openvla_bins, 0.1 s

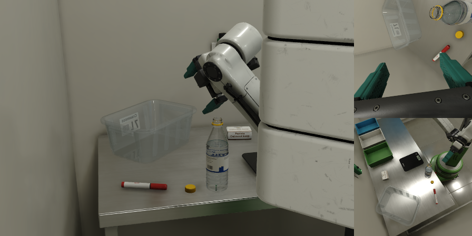R 57 -67 1097, -33 37 87, 44 87 -21, 94. Camera 1499, -2 -95 -32

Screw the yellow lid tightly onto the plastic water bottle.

126 135 134 117 135 133 163
